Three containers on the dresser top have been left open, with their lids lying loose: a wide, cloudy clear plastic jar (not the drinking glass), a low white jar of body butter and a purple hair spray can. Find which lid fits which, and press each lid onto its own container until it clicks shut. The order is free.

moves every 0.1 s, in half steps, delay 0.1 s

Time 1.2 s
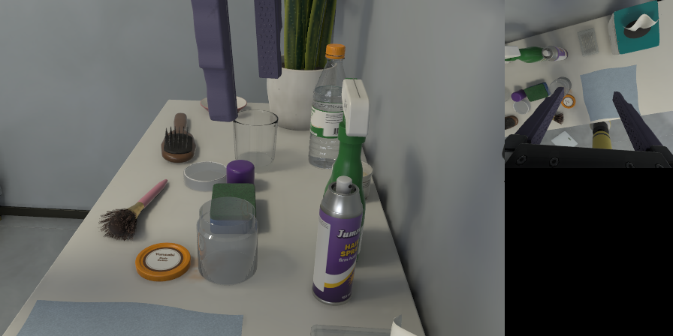C527 R499530335509600503463506407080e422459347

hold
R494508507497500497500
R486522514495502491500
R480536525491504487500
R471548535486504482500
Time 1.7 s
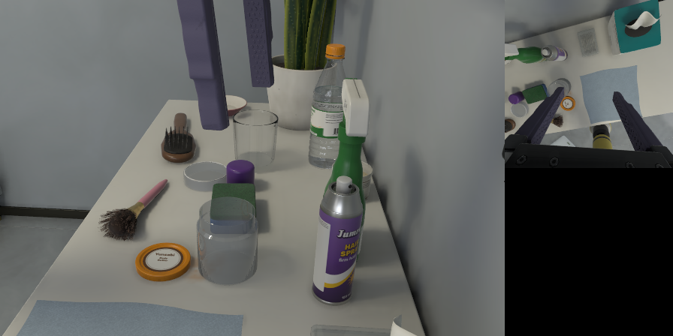C527 R497533337513599500462505408080e419458348

R465558542482504477500
R460564546482504475500
R460564546484504474500
R462562545485502473500
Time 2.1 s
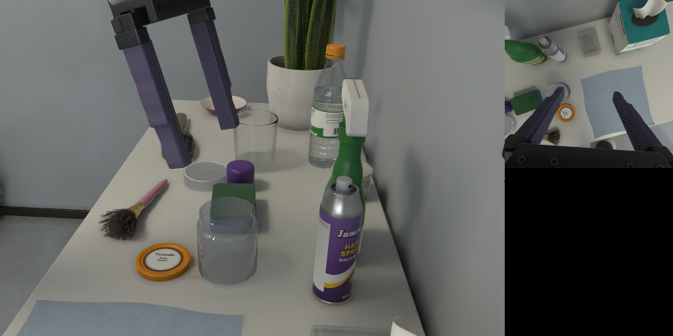C527 R488546347530595487460500408080e405456353

R462558545487500473500
R463554544490498474500
R465554543491496476500
R467554543491494476500
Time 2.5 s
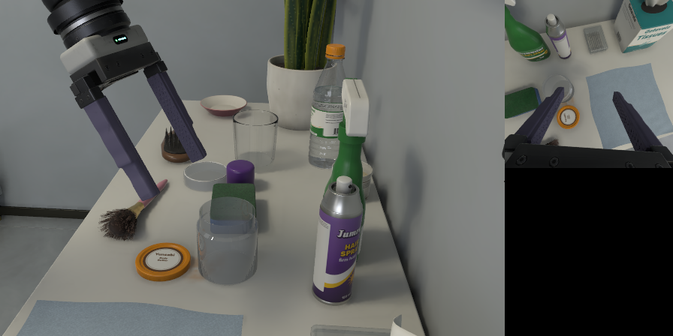C527 R479561358550584478461499408080e395461356

R467554543493492475500
R466556545492490473500
R464556546492486473500
R467550543493486477500
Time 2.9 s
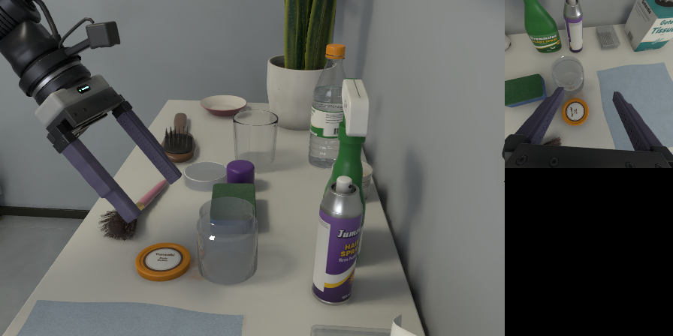C527 R472571367566572477468500405080e389471355

R472544534495488481500
R480532525497490486500e507528508
R487520516497492493500e511510511
R492510507499496496500e507504508
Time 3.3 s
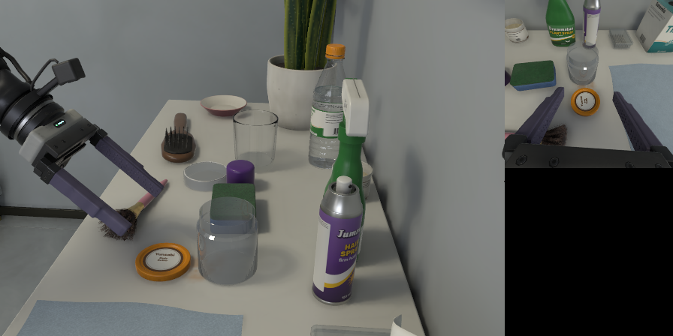C527 R466580374577561482477500403080e389482355

hold
hold
R516508496e513500512
R528520494e528504523
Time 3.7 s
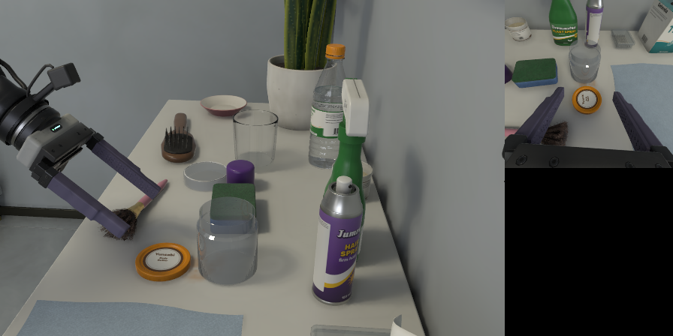C527 R467580374578560482477500403080e389482355

R528536494e540514532
R519550495e546522536
R510556498e546528536
R504552500500498500500e540530532
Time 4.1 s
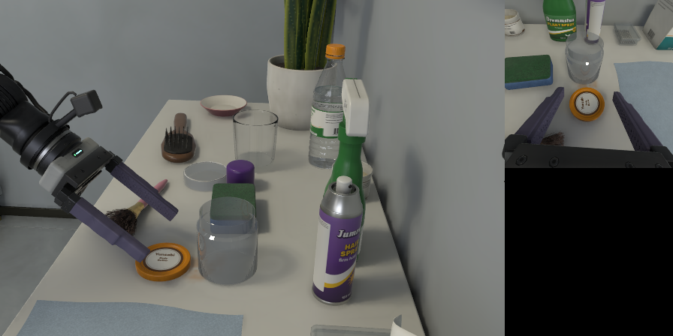C527 R472589373577561482477500403080e397485362

R504538499e530522523
R504524499e520514514
R504510499
hold
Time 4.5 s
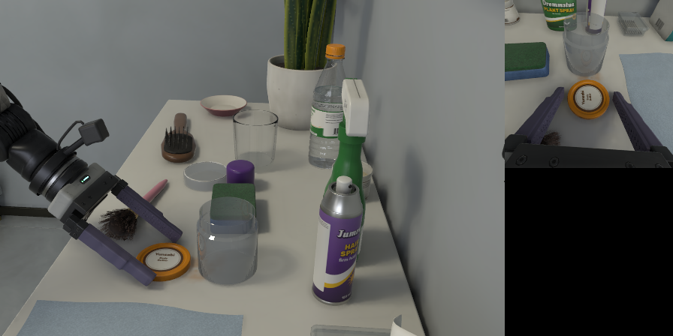C527 R473597373578561482478500402080e404490367

R500500500
hold
R500500500500500500487
hold
hold
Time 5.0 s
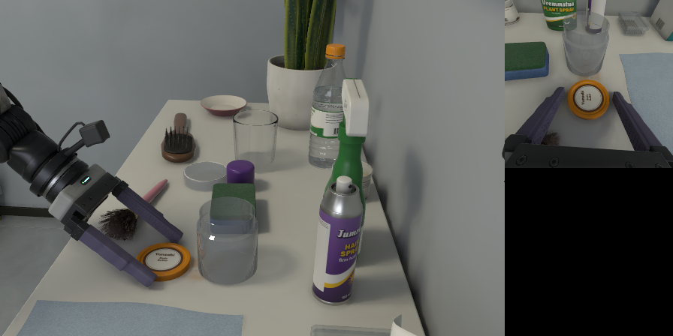C527 R473597373578560482478500402070e404491367

hold
R498498501
R496480501500500500495e498480501
R489458504e490460497
R472442511500494500500e468446484
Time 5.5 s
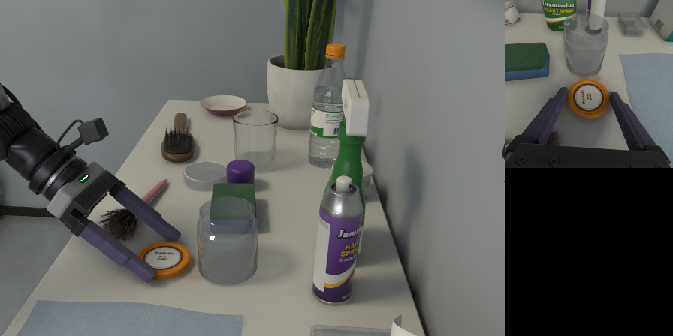C527 R472594373578561483478500402070e403486367

R461434521500486500500
R473436541500480500500
R497446559500476500500
R535470568500478500500
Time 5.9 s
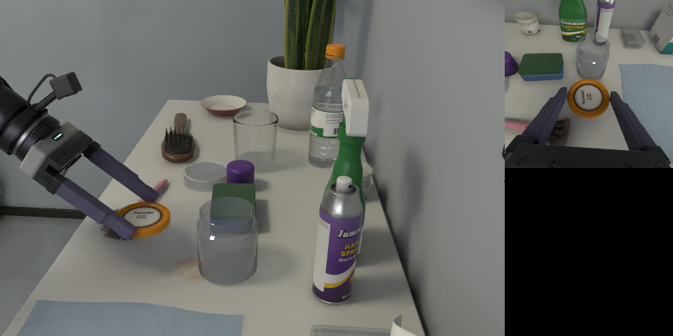C527 R466581378579560490487500401070e396477362

R567490568500484500500
R583498565500488500500
R585500564500488500500
R586500561500490500500
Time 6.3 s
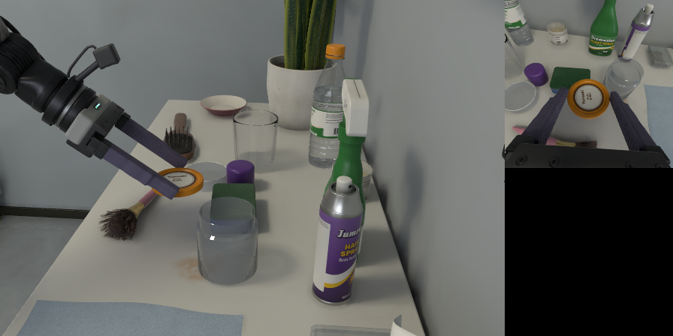C527 R480577394579561501501500400070e404478369

R587500559502494499500
R587500559502494499500
R584498558499494498500
R577498550499496498500
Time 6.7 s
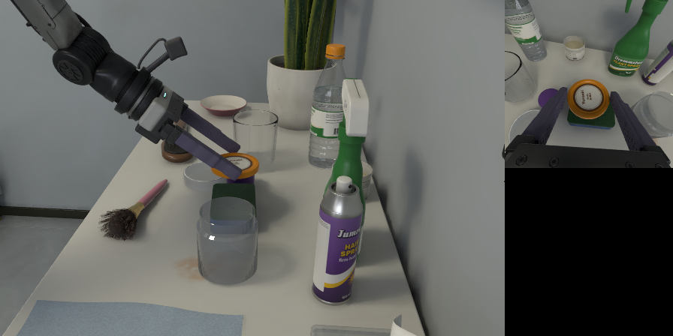C527 R497578406579561505506500400070e414481376

R563500542502496499500
R546500530502496499500
R529500519
R512500508
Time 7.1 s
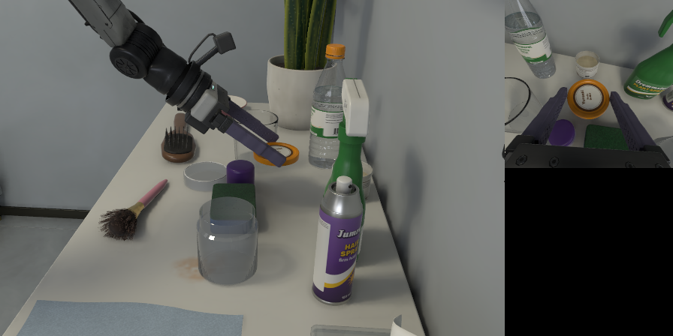C527 R511578416579561507509500400070e424484382

R503498503
hold
hold
R515502501
R535506502
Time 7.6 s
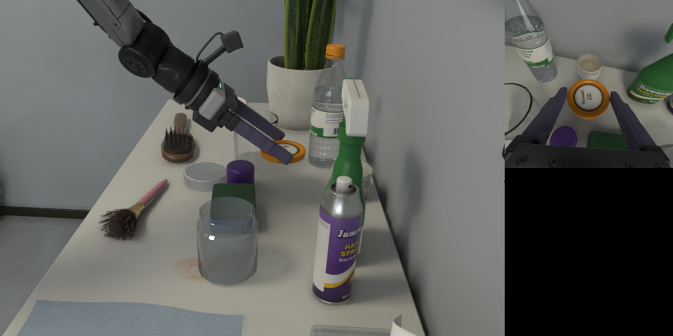C527 R513577417579560508509500400070e425485383

R552508506
R565508507
R575508505
R578510507
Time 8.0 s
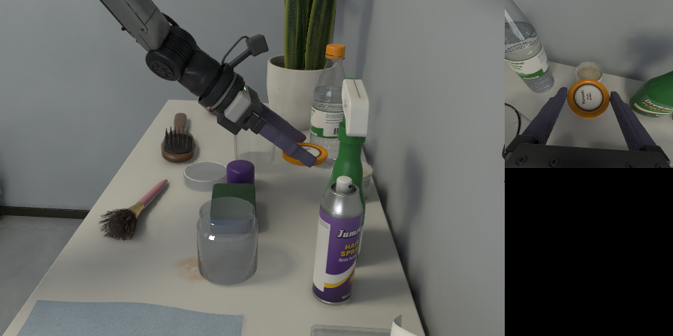C527 R525579418579561507509500400070e435490385

R567512506
R552514506
R534512504
R520512501
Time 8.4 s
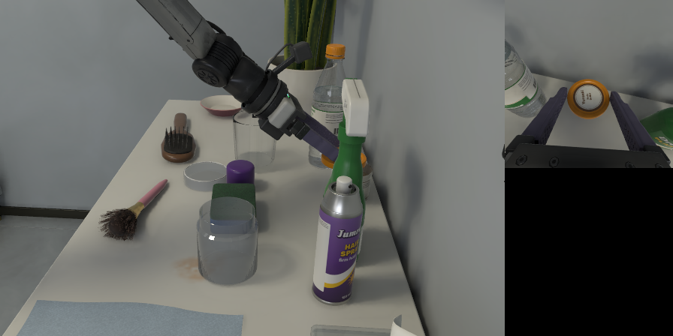C527 R538582419579561507509500400070e442494387

R509508501
hold
R500498500
hold
R500500500
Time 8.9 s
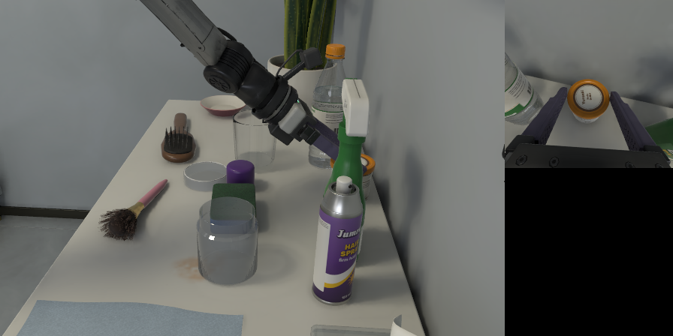C527 R541583420579560508509500400070e444497387

R500508500
R500516500500500500490
R500516500
R498512501
R496514500499500503500
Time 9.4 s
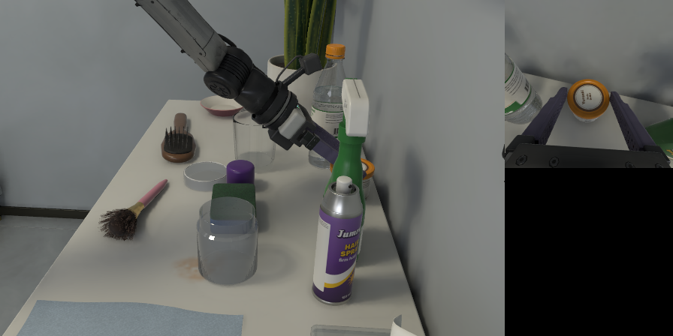C527 R541585420579560508509500400070e445498388

R493522498500500504500
R492528497500500506500
R490536497498498507500
R488542496497498510500
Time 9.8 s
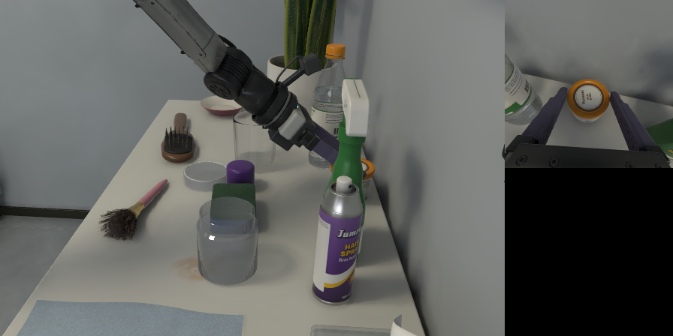C527 R541586420579560508509501400070e445499388

R486548497
hold
R486546497
hold
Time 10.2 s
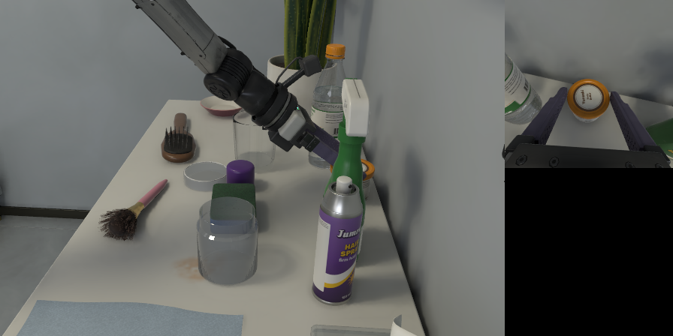C527 R541586420580560508509500400070e445499388

hold
R493524498498500507500
R497506499499500503500
R500502500
R500500500500500500510
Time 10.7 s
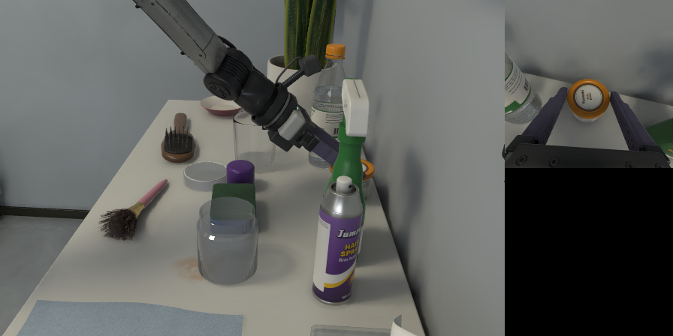C527 R541586420579561507509500400070e445499388

R500500500500500500500
hold
hold
R497498499
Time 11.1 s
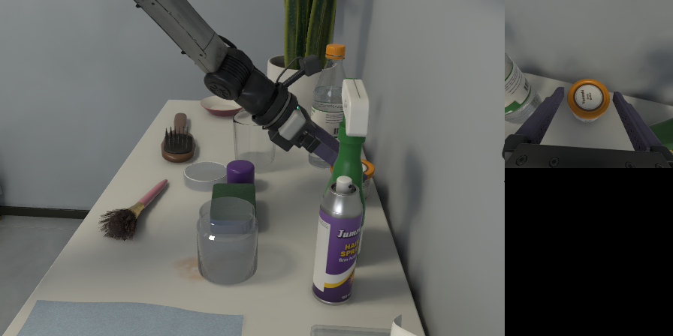C527 R541586420579561507509500400080e445499388

R489484498
R475472497
R454466496500498500500
R433468494
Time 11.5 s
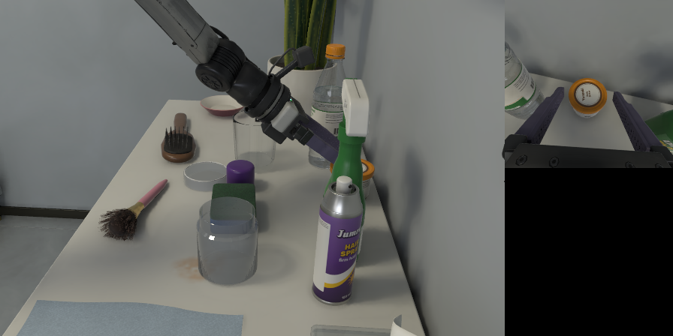C527 R537582419579560508509500400080e442495387

R417480491500496500500
R408494488501494502500
R405502487499494503500
R404502490498494501500
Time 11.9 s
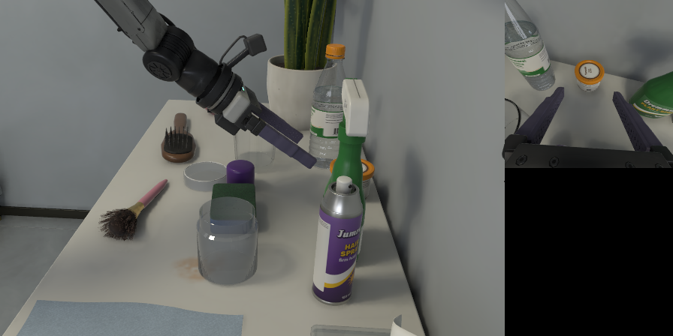C527 R518578417579561511513500401080e429488382

R403502492500494500500
R404500496501492502500
R404500501499490503500
R404504507499488503500
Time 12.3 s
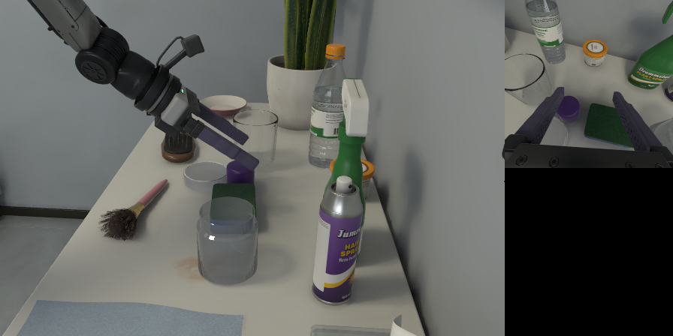C527 R496578415578561515519500402080e415483377

R406510517499486503500
R412514527499484503500
R429518534501484502500
R445520534501486502500
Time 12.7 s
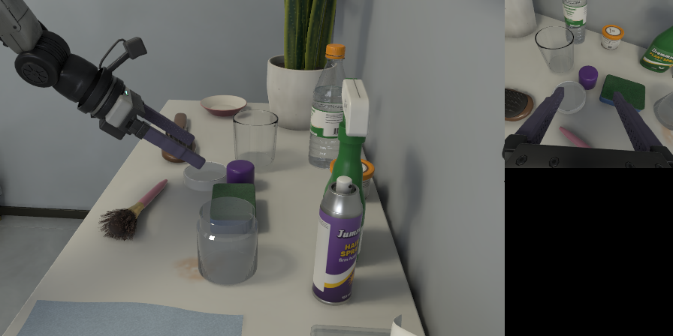C527 R475581420575562524531500405080e403481374

R463516527501490502500
R479510519500494500500
R492504512500496500500
R497502503
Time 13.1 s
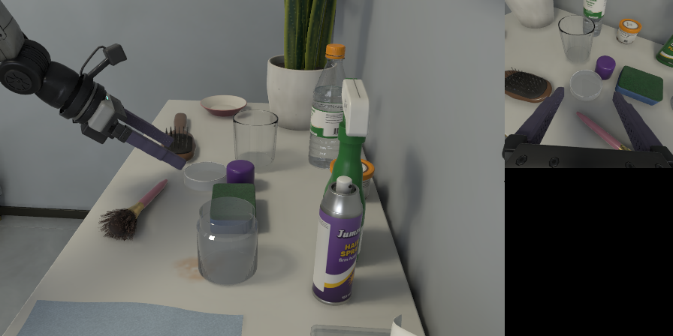C527 R469584425573562528536500407080e402483375

hold
hold
R512516504
R523532510
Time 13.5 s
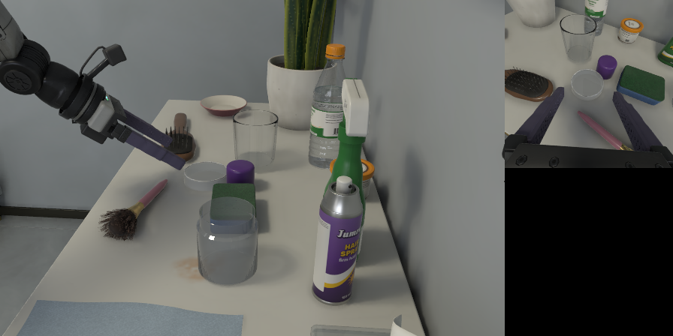C527 R469584425573562528536500407080e402483375

R532544516
R537548518
R535538514
R530524512500498500500
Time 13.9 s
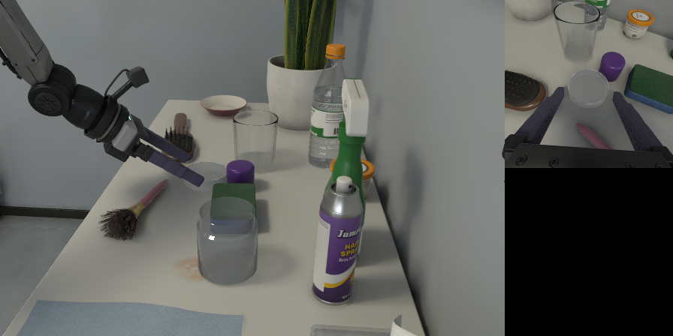C527 R477594429573563528536500407080e409492382

R525512510
R521506509
R511502506
R503502501
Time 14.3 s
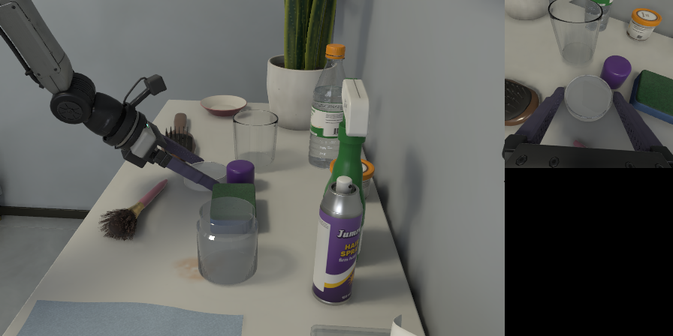C527 R482596430572563529537500407080e412494383

hold
hold
R500498500500500500492
hold
R500500500
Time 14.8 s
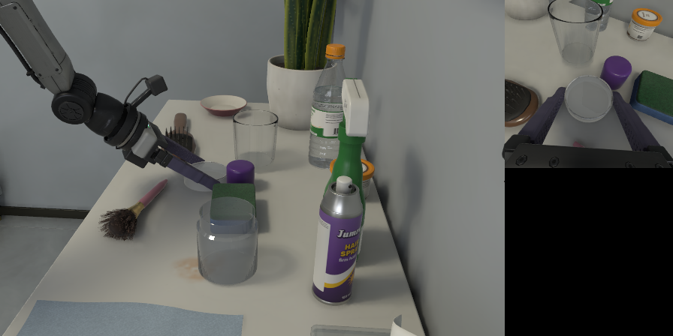C527 R482596431572563529537500407075e412495384

hold
R500498500500500500495
R497482499
R493466494500502500500
R485456473500506500500
R479454450500510500500
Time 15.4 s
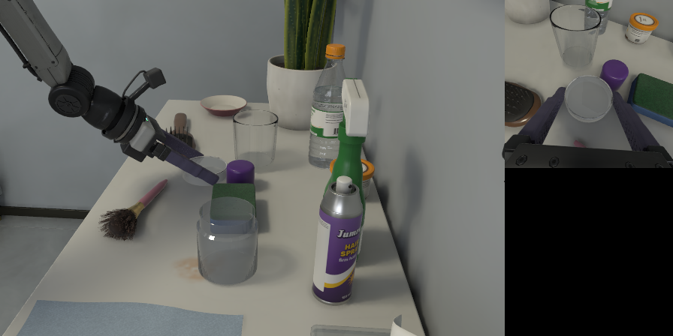C527 R481591429573563528536500407075e409489380

R475458430500516500500
R473464418500520500500
R473468412498522501500
R472468410498524501500
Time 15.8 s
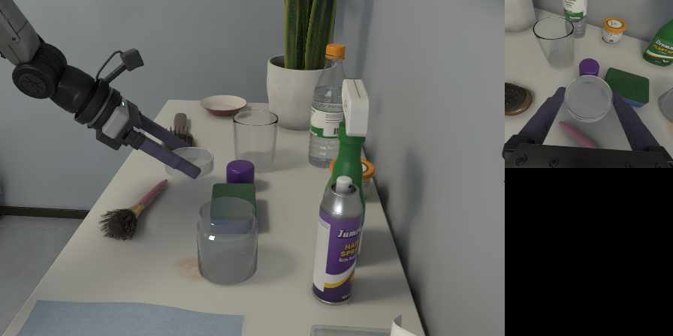C527 R476583416575563521526501404075e404482373

R470466411500524500500
R472466410499526498500
R473468412497528499500
R473468414498528501500
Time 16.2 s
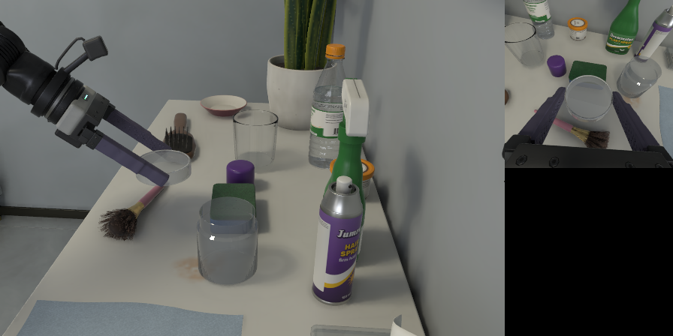C527 R469575394578562505506500400075e394473360

R475472424500524500500
R481478439500522500500
R486484458498516501500
R492490473498510501500
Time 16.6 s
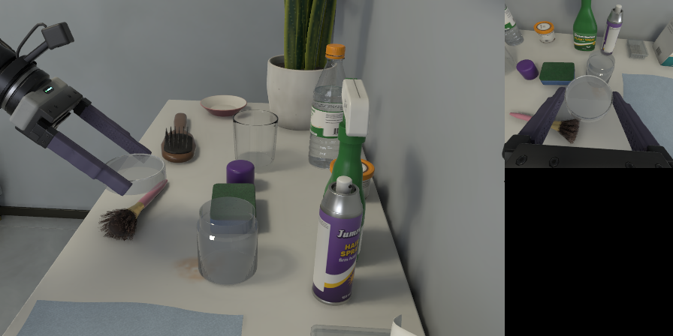C527 R464570380578563493490500400075e389469355

R497496486
hold
hold
hold
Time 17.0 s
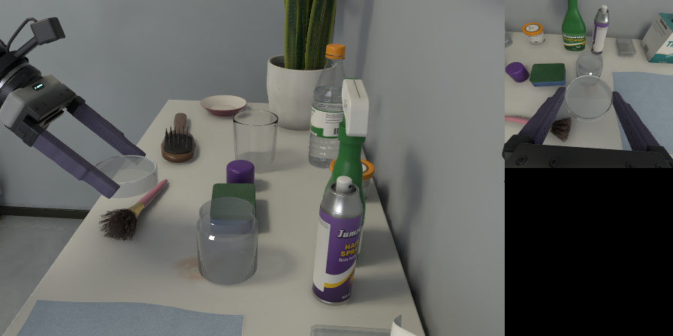C527 R463568376577563489486500401075e387468353

R516502498
R536504495
R557508491
R569508490
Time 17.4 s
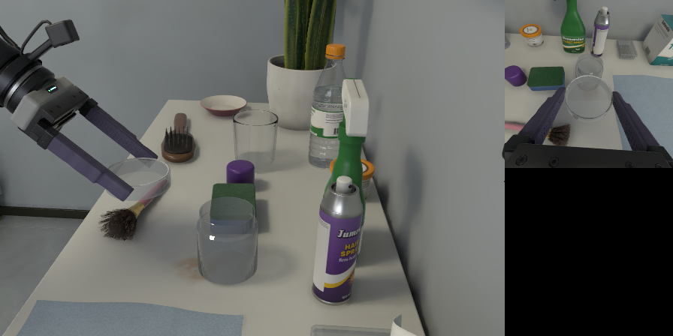C527 R468569375577563489486500401075e389469355

R579508489
R583510487
R572512487
R557514491
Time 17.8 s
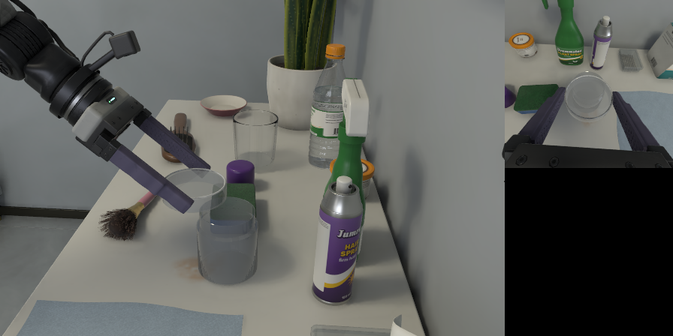C527 R488572372577563489486500401075e401474360

R537514496
R523512498
R510506498
R502502499
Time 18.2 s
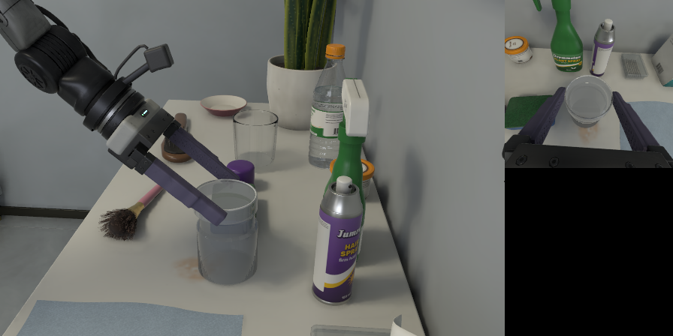C527 R493574371577563489486500401075e405476361

hold
hold
R500510500
R500518500
R500520500
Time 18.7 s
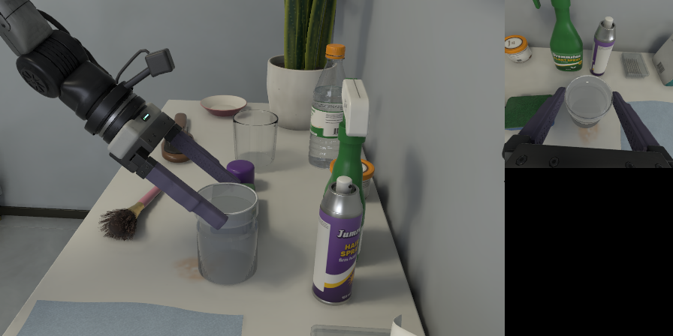C527 R493576371577563489486500401075e406478362

R500518500502500499490
R500514500
R498510501
R496514500499500503500
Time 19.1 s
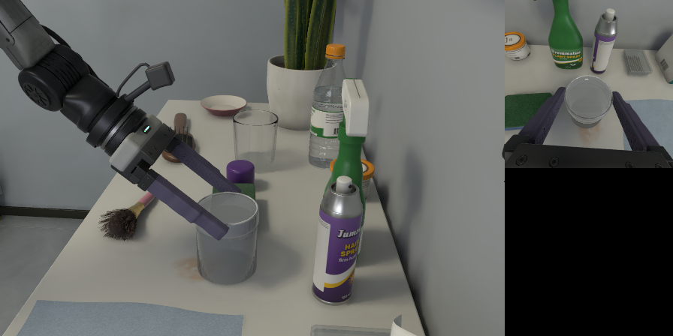C527 R493579371578562489486500401075e407480362

R494518500500500504500
R494522500500500506500
R491528499
R489532500501500508500
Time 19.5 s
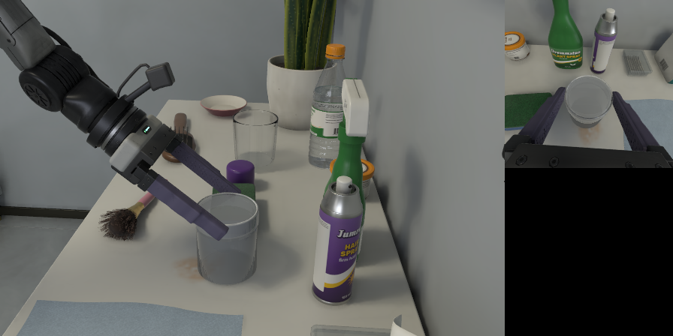C527 R493579371578562489486500401075e407480362

R489534500
R489536500
hold
hold
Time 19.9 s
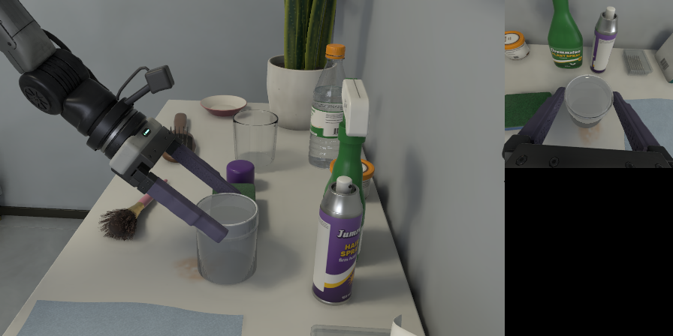C527 R493580371578562489486500401075e407481362

hold
R494516500500500506500
R500504500500500504500
R500502500501498502500
R500500500500498500510
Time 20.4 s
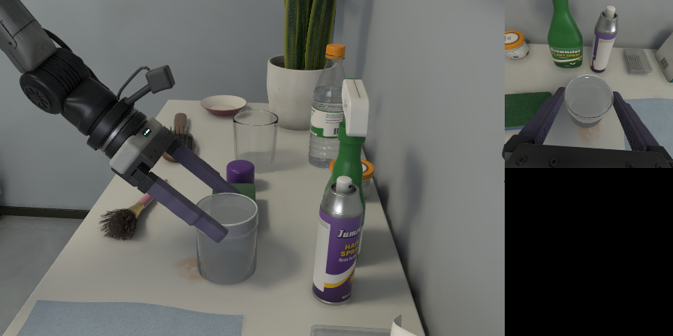C527 R493580372577563489486500401075e407480362

hold
hold
hold
R498496501
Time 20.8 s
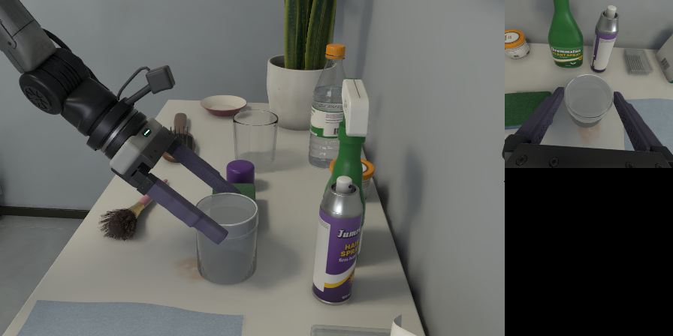C527 R493580372577562489486500401080e407480362

R487486501
R479472506
R473460523
R472452545500496500500
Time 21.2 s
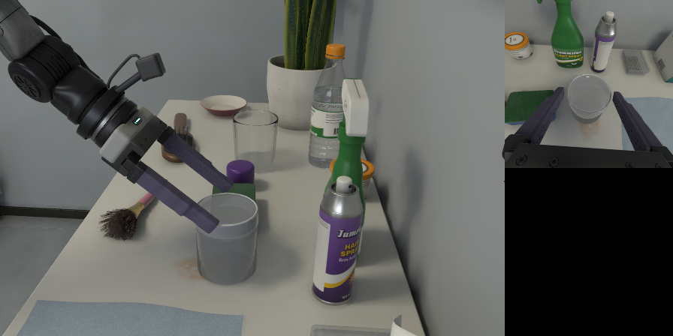C527 R490575373577562489486500401080e404478361

R481456567500494500500
R490468585499492498474
R495480594499492498500
R497490598501492497500
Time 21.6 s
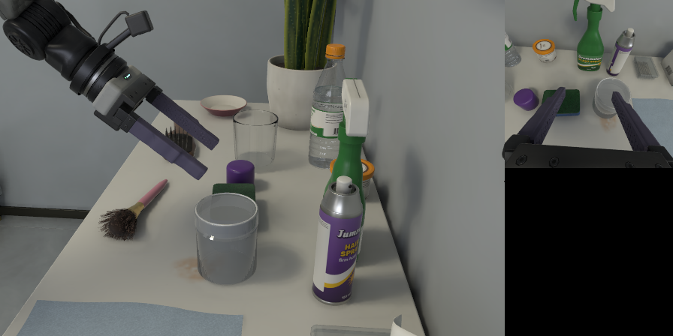C527 R486567389578562493491500400069e402471364

R497504598501492497500
R495516594499492498500
R497534587499494498500
R498548578501496497500
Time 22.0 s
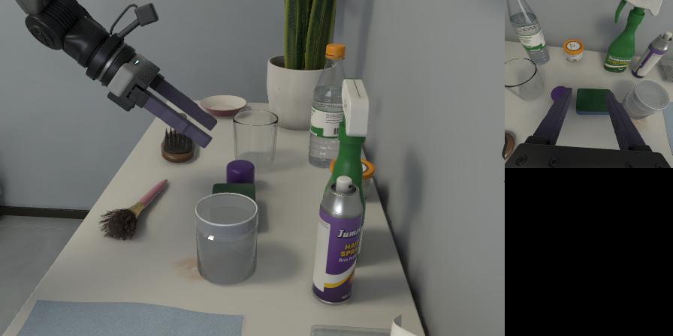C527 R485569410580560497496499400054e406473375

R497550563
R497544548502496499500
R498532533
R497520520
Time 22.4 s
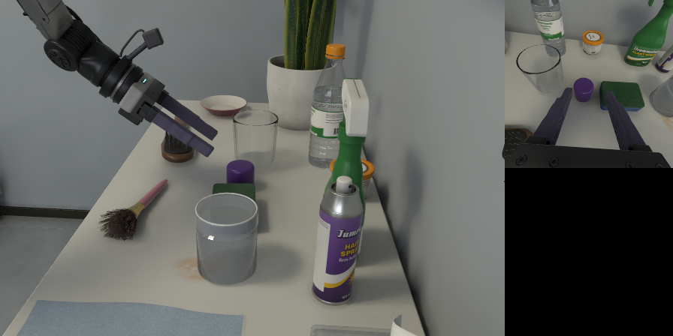C527 R484580423580560499498500400054e411482390

R500510511
hold
hold
hold
R513514499
